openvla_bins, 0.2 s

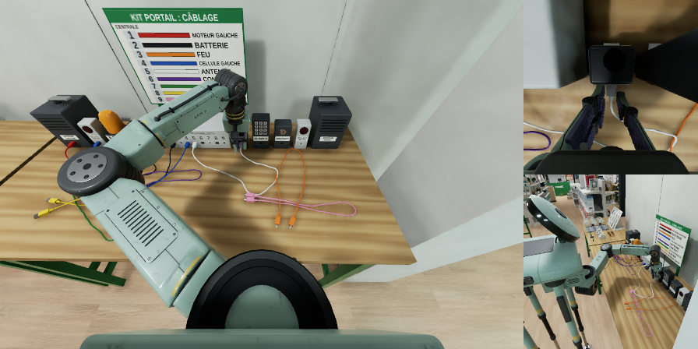R -84 -117 691, 0 52 85, 100 1 0, 19. Base. Head 0 50. Camera 505, 0 -64 -77

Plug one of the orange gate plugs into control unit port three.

128 126 121 128 128 128 61 128 128 128 128 128
